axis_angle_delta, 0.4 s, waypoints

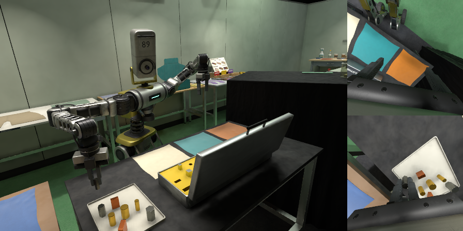R 257 -579 114, 1 0 -100, 72 70 0, 14. L 299 280 282, 0 0 -100, 0 100 0, 110. Base. Camera 855 -955 557, -52 80 -31, 85 53 -6

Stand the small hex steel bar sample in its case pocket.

right position: 3.5 5.6 2.5; rotation: 0.06 0.06 1.00 4.0; gripper: 0.9
left position: 0.0 0.0 0.0
base: 0.0 0.0 0.0
